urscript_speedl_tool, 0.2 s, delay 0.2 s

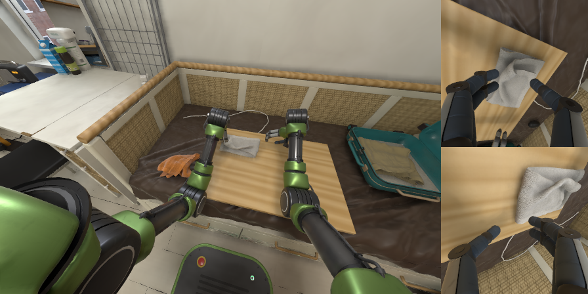R 295 599 589, -39 84 38, -89 -45 7, 47, tips 0 -33 145, 12 32 147, -12 32 146. L 20 570 605, 13 97 21, -3 -21 98, 52, tips 0 35 145, 12 -34 147, -12 -34 146. Base. Head 14 48. Camera 719, 0 74 67, 100 0 0

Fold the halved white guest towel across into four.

speedl(in_tool([0.000, 0.000, 0.000, 0.00, 0.00, 0.00]), a=5) # right
rq_move(159) # right
set_thumb([0.000, 0.000, 0.000]) # right
set_index([0.000, 0.000, 0.000]) # right
set_middle([0.000, 0.000, 0.000]) # right
speedl(in_tool([-0.037, -0.004, 0.111, 0.04, -0.12, 0.19]), a=5) # left
rq_move(150) # left
set_thumb([0.000, 0.000, 0.000]) # left
set_index([0.000, 0.000, 0.000]) # left
set_middle([0.000, 0.000, 0.000]) # left
set_base([0.000, 0.000, 0.00])
set_head([0.00, 0.00])
